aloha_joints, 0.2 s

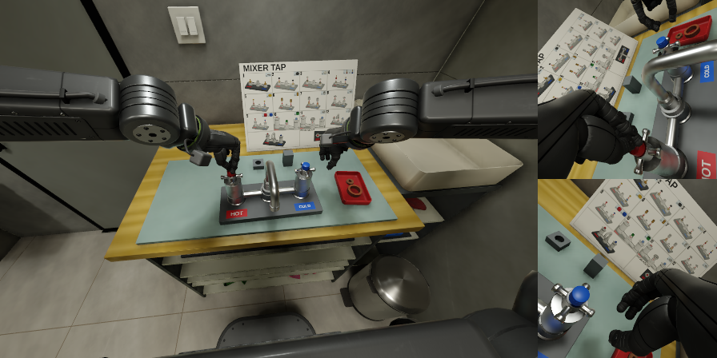R joints 138 56 -125 133 76 -67 78, 445 -188 144, 0 0 -100, 100 -1 0, 20, tips 13 23 105, 20 56 105, 5 56 105, -8 34 55, -18 33 50. L joints 130 42 -116 125 90 -46 43, 433 50 151, 1 0 -100, -72 69 -1, 0, tips 13 -42 101, 19 -38 104, 4 -40 103, -8 -34 48, -18 -34 44. Torso joints 626. Base. Head -6 48. Camera 127 -9 445, 67 -7 -74, -10 -99 0
[2.266, 0.727, -2.025, 2.190, 1.570, -0.795, 0.752, 0.00, 0.013, -0.042, 0.101, 0.019, -0.038, 0.104, 0.004, -0.040, 0.103, -0.008, -0.034, 0.048, -0.018, -0.034, 0.044, 2.410, 0.983, -2.190, 2.325, 1.323, -1.172, 1.367, 0.25, 0.013, 0.023, 0.105, 0.020, 0.056, 0.105, 0.005, 0.056, 0.105, -0.008, 0.034, 0.055, -0.018, 0.033, 0.050, 0.626, 0.000, 0.000, 0.000, -0.100, 0.836]

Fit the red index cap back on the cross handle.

[2.248, 0.723, -2.041, 2.188, 1.545, -0.786, 0.760, 0.00, 0.016, -0.056, 0.094, 0.017, -0.031, 0.101, 0.004, -0.034, 0.099, -0.008, -0.034, 0.048, -0.018, -0.034, 0.043, 2.409, 0.979, -2.189, 2.318, 1.327, -1.171, 1.362, 0.25, 0.013, 0.023, 0.105, 0.020, 0.056, 0.105, 0.006, 0.056, 0.105, -0.008, 0.034, 0.056, -0.018, 0.033, 0.050, 0.625, 0.000, 0.000, 0.000, -0.101, 0.835]
